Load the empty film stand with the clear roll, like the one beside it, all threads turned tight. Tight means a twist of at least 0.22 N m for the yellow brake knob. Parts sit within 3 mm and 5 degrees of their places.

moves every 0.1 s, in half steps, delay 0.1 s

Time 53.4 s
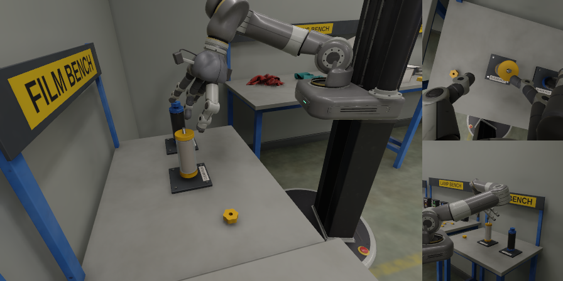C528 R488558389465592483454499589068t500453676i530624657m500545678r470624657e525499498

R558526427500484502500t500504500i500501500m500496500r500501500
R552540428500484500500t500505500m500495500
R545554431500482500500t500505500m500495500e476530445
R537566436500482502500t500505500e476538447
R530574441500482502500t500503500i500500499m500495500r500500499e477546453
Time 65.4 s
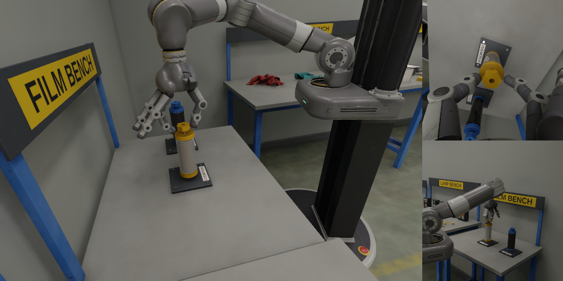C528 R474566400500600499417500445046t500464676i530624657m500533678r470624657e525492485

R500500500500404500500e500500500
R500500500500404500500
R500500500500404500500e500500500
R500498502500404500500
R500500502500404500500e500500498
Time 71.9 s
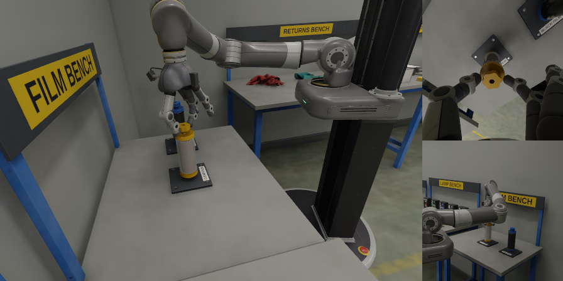C528 R475567401501600500533500594045t500464676i530613667m500533678r470613666e516524486

R500496502498398500500i500509492r500509493e508462511
R498500500498398500500i500506495
R498500500498396500500i500504496r500502498e511450509
R500498500498394500500e521418505
R500498500498396500500e526406498
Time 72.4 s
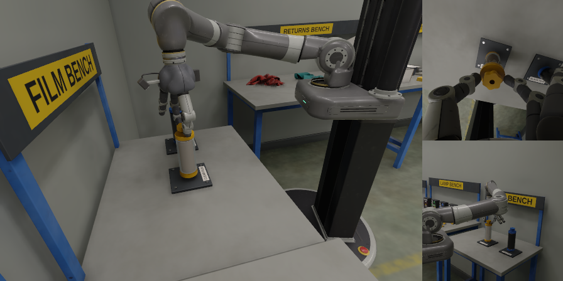C528 R474567401501600500439501579045t500464676i530622660m500533678r470623658e519508488

R500498500498400500500i500504496r500503497e529410492
R500498500498402500500r500503497
R500498500498404502500
R498500498498404502500
R500500500498402500500
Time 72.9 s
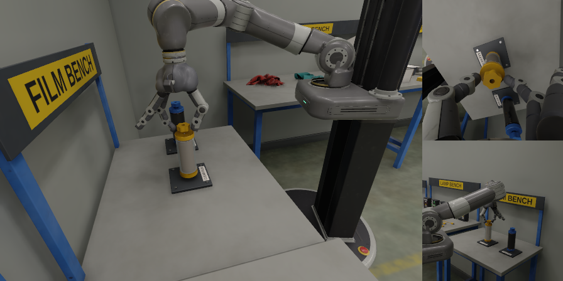C528 R474566400500600499400500496046t500464676i530621660m500533678r470622659e524494486

R502498500500402500500r500504496e502496498
R500498500500402502500
R500500498500402500500
R502500500500404500500e500498498
R502500500498406500500
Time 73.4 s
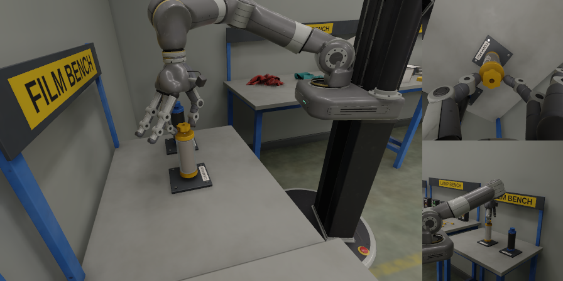C528 R474566400501600499445500417046t500464676i530621660m500533678r470622659e524493486

R500500502498406500500e500498502
R500498500500404502500
R500500500500410502500t500505500i500503497m500495500r500503498e502498498
R500500500500434500500
R500500500500460500500t500505500m500495500
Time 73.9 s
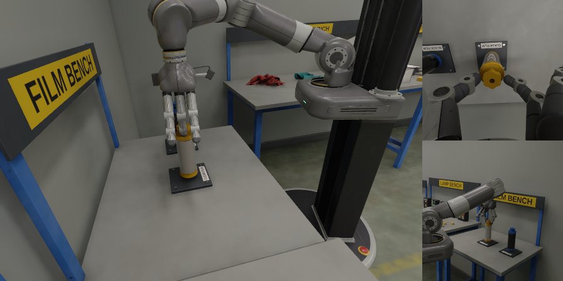C528 R475566400500600499522499402044t500465676i530621660m500533678r470623659e525492486

R502498500500482500500t500505500i500504496m500495500
R502500500500494500500t500502499i500504496m500497499
Rt500506498i500502498m500491497r500496504
Rt500510497i500498502m500485495r500493506
R500500500500510500500t500511497i500495504m500483495r500493506
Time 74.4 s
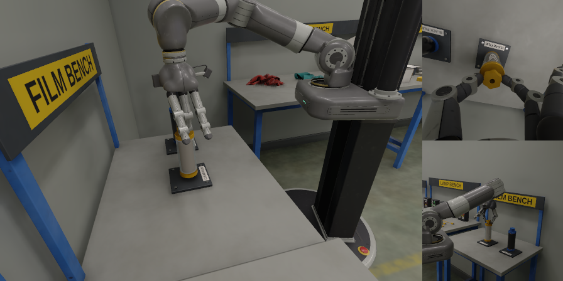C528 R475566400501600499541499409034t500469676i530619662m500527678r470623658e525492485

R500498500500534500500t500512497i500493505m500483495r500492506
R500498500500558500500i500493505r500492506e496506501
R498500500500578500500i500493505r500492506
R498500500500590498500i500492505r500492505e496506501
R498498500502594498500r500492505
